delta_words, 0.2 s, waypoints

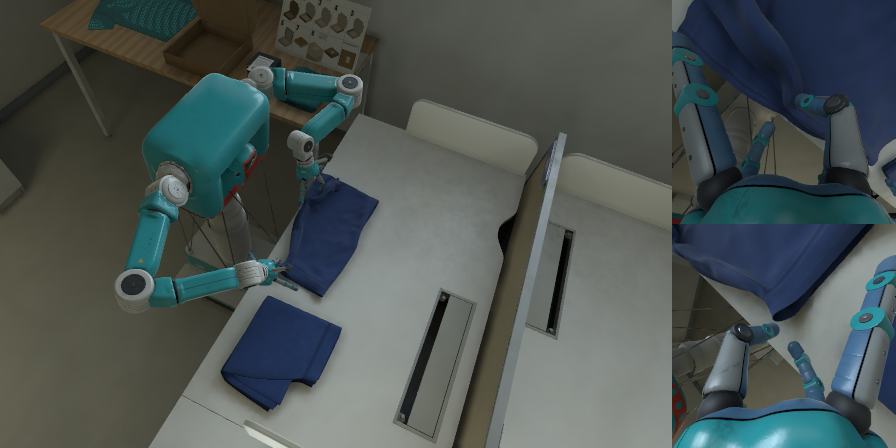R -114 1316 666, 28 83 48, -52 55 -66, 18, tips 0 -16 123, 96 0 108, 0 15 123, -96 0 109. L 0 1300 1011, 20 97 -10, 89 -23 -39, 36, tips 0 25 123, 96 0 109, 0 -24 123, -94 0 111. Base. Camera 1392, 6 84 55, 100 -7 0

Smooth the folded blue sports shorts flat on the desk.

R left 3 up 16 tipnear 2 cw 3 tipleft 3t500501500i500500500m500500500r500500500 L right 13 up 9 away 12 tipaway 1 ccw 2 tipleft 3 close 1t500500500i500500500m500500500r497500497 B500500500
